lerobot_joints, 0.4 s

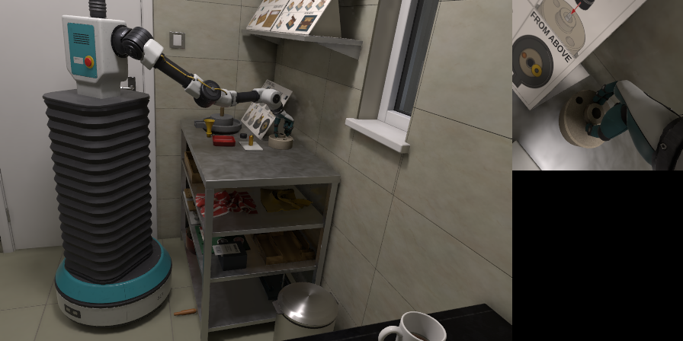R joints 35 42 49 32 -54 3, 514 -649 902, 1 0 -100, 88 -47 1, 49, tips 16 15 124, 25 79 126, 7 79 125, -10 41 59, -22 40 53. Torso joints 406. Base. Camera -1176 -1222 1390, 86 35 -36, 41 -91 8
{"j1.pos": 34.8, "j2.pos": 42.4, "j3.pos": 49.4, "j4.pos": 32.4, "j5.pos": -54.3, "j6.pos": 2.5, "grip.pos": 51, "thumb_x.pos": 15.8, "thumb_y.pos": 14.7, "thumb_z.pos": 124.3, "index_x.pos": 24.9, "index_y.pos": 78.7, "index_z.pos": 125.6, "middle_x.pos": 7.3, "middle_y.pos": 79.3, "middle_z.pos": 125.2, "ring_x.pos": -10.1, "ring_y.pos": 41.2, "ring_z.pos": 58.8, "little_x.pos": -21.7, "little_y.pos": 40.5, "little_z.pos": 53.3, "t1.pos": 406.1, "forward.pos": 0.0, "left.pos": 0.0, "turn_left.pos": 0.0}

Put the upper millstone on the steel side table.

{"j1.pos": 33.1, "j2.pos": 43.8, "j3.pos": 54.1, "j4.pos": 32.8, "j5.pos": -57.4, "j6.pos": 4.9, "grip.pos": 55, "thumb_x.pos": 15.0, "thumb_y.pos": 11.2, "thumb_z.pos": 124.4, "index_x.pos": 23.8, "index_y.pos": 79.6, "index_z.pos": 125.7, "middle_x.pos": 6.6, "middle_y.pos": 78.6, "middle_z.pos": 125.3, "ring_x.pos": -10.1, "ring_y.pos": 40.2, "ring_z.pos": 64.8, "little_x.pos": -20.9, "little_y.pos": 39.3, "little_z.pos": 58.2, "t1.pos": 406.0, "forward.pos": 0.0, "left.pos": 0.2, "turn_left.pos": 0.0}
